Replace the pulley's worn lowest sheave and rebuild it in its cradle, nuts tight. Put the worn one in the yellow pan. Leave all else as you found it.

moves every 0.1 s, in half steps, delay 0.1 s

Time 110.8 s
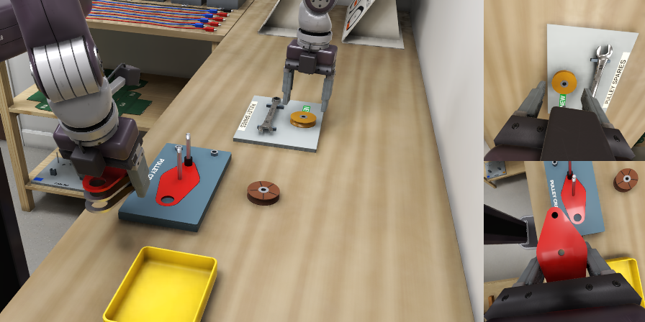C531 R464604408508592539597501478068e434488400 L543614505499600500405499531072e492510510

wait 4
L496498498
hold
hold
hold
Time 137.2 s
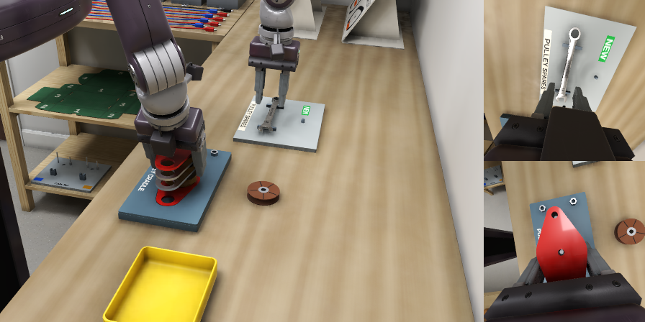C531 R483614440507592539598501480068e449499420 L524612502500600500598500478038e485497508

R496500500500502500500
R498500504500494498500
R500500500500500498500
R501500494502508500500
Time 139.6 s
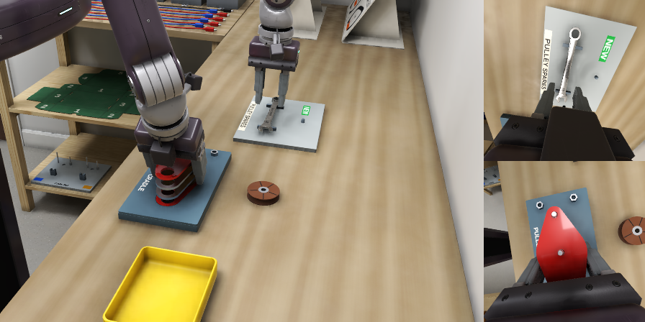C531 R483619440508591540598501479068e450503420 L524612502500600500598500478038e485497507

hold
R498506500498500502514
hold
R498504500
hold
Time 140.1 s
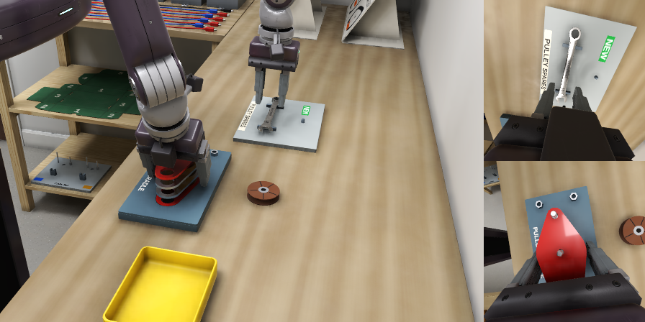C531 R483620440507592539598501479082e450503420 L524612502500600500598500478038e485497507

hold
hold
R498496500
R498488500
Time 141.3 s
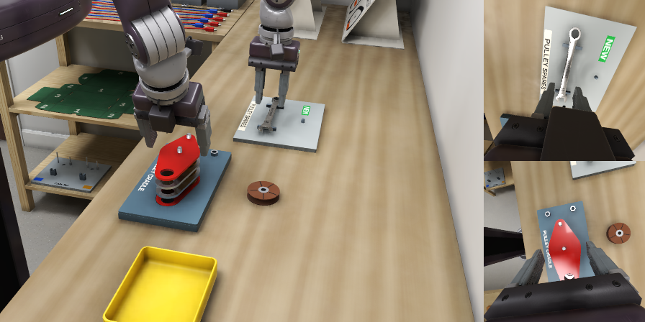C531 R483603440508592539598501479082e445489421 L524612502500600500598500478038e485497508

hold
hold
R498498500
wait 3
R500498504497482492460
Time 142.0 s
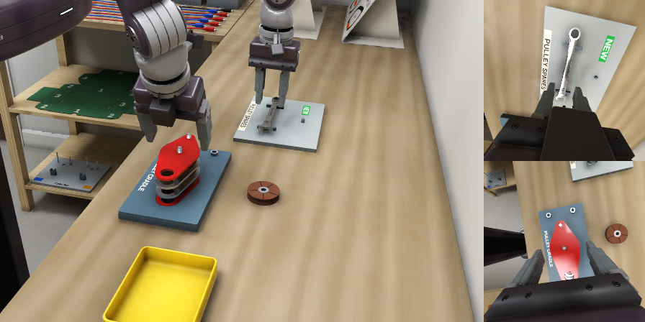C531 R483602440507592539598501479082e445488421 L524612502500600500598500478038e485497508

R501498506494462483460
R503498508489436474476
R505500511486416468500
R506500515486406466500
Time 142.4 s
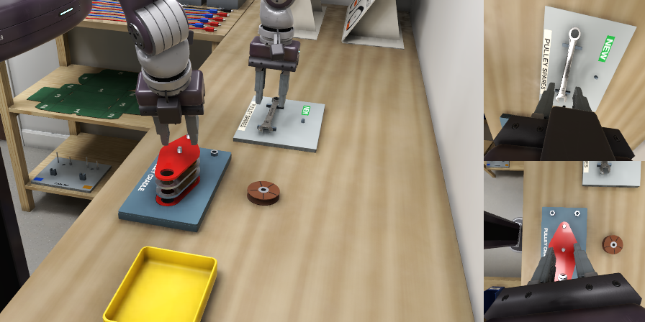C531 R484602441507593537599490506036e444488422 L524612502500600500598500478038e485497508

R508498519486404468500
R511498522484402468500
R511500524486404470500
R513498528485402472500
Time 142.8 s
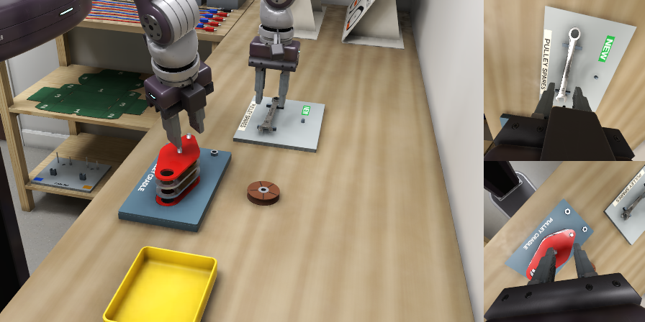C531 R486602445506595530566473570036e443489427 L524612502500600500598500478038e485497507

R514498532487402474500
R518498534487402476500
R518498534487402478500
R518498532489402478500
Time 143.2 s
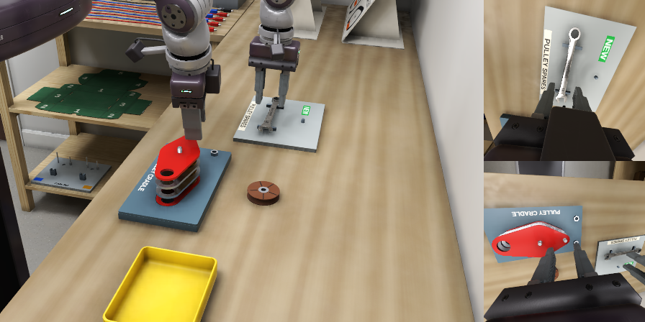C531 R489602452505597524496476597036e444491433 L524612502500600500598500478038e485497507

R516498532488402480500
R518500534488398480500
R516504534488398482500
R513514526490400487500
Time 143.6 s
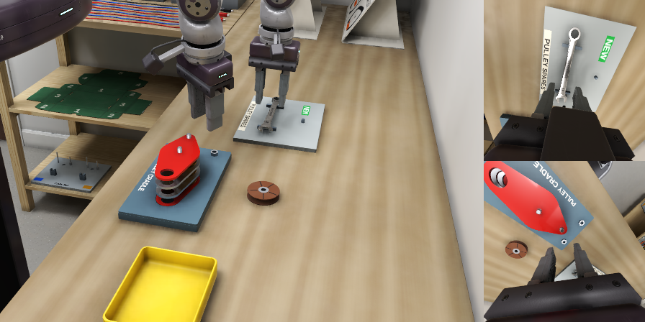C531 R494602459503598517428490569036e445494440 L524612502500600500598500478038e485497507

R508524517489400489500e508536519 Le504502500
R503528506491398489500
R500528500491398489500
R498524498491398491500
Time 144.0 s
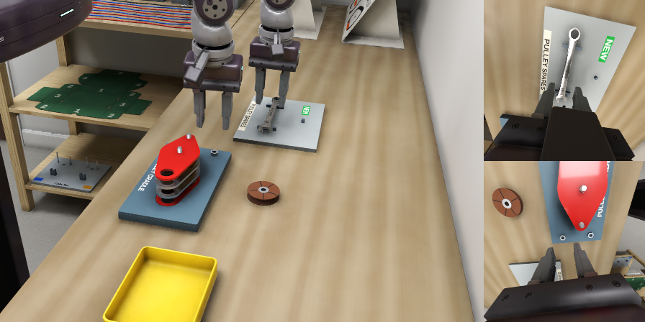C531 R496607464501599511400501501036e447501444 L524612502500600500598500478038e485497507

R496522498491398493500
R497518496491398495500
R497514496492402497500
R496510498494420499500
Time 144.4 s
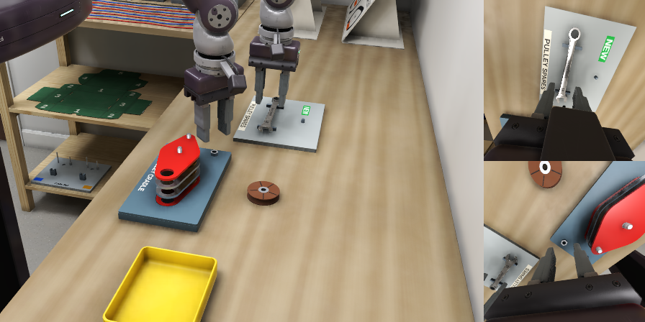C531 R496612463501600504427503432036e448505446 L524612502500600500598500478038e485497507

R496506498496446500500
R498502498498470500500
hold
hold
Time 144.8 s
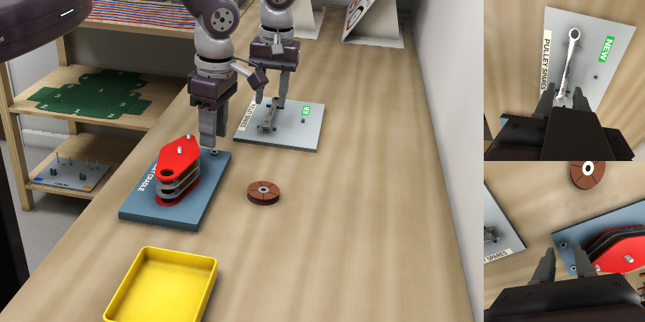C531 R496614463500600500463500407036e449507448 L524612502500600500598500478038e485497507

hold
hold
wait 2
R498510500500500500488
R500520500
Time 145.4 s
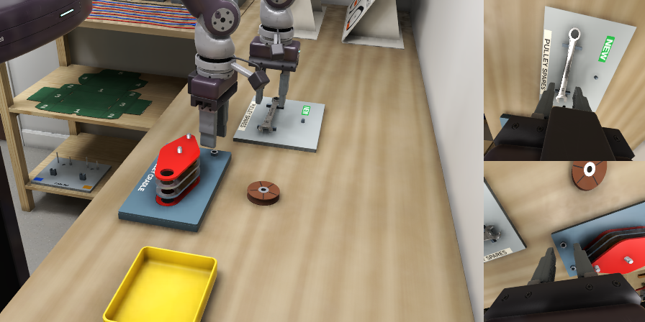C531 R496614463500600500463500407036e449507448 L524612502500600500598500478038e485497507

R500526498
R500526498
R498522500
R498516500
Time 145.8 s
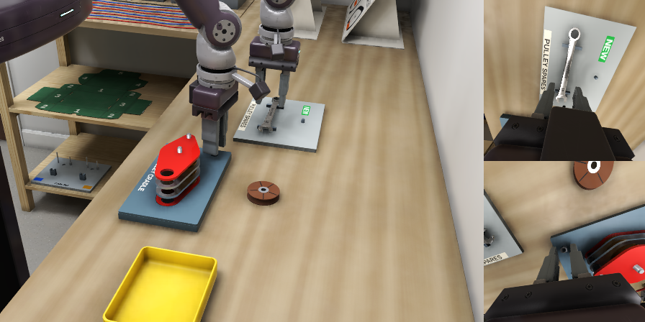C531 R497619463499600500463500407024e450512448 L524612502500600500598500478038e485497507

hold
R496502498
hold
hold
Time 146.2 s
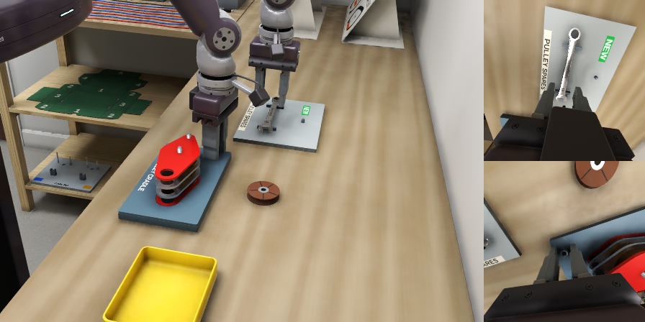C531 R497621463499600500463500407024e451513448 L524612502500600500598500478038e485497507

R498498500500502500476
hold
hold
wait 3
R498484498500498498500
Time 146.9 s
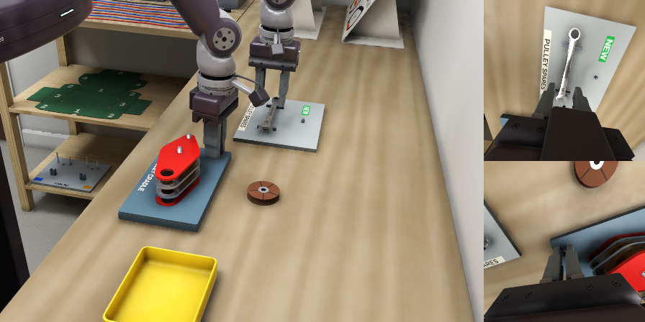C531 R497621463499600500463500407012e451514448 L524612502500600500598500478038e485497507

R498468498500496498500
R496448500500494500500
R494434497500494502500
R484430482500492502500
